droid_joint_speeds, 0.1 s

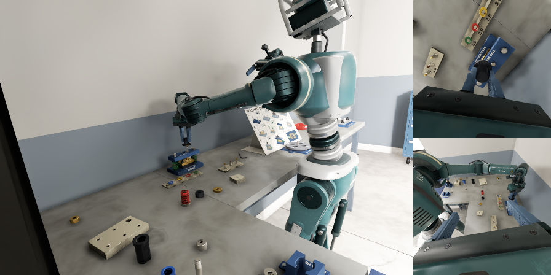R joints 57 36 -12 117 -65 91 -24, 359 -105 466, -5 90 -44, 99 11 11, 110. L joints 74 31 -68 67 -108 97 143, 579 230 170, 0 1 -100, 94 35 0, 25. Torso joints 496. Base. Camera -344 925 461, 72 -65 -24, -69 -72 -8

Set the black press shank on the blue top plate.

[-0.01, 0.00, 0.00, -0.02, 0.00, 0.01, -0.02, 0.00, 0.04, -0.27, 0.04, -0.55, -0.11, -0.06, 0.77, 1.00, 0.000, 0.000, 0.000, 0.00]
